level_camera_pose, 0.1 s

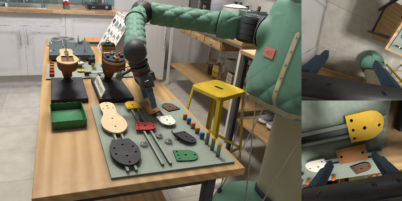R 25 449 1075, 31 95 9, -32 2 95, 96. L 415 149 461, 0 100 0, -45 0 89, 110. Base. Camera 1306, 3 39 92, 100 -7 0
R506612519531595509468502595096 L604537365500600500455500589110 B500500500

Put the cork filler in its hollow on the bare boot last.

R507614519532594510468501595096
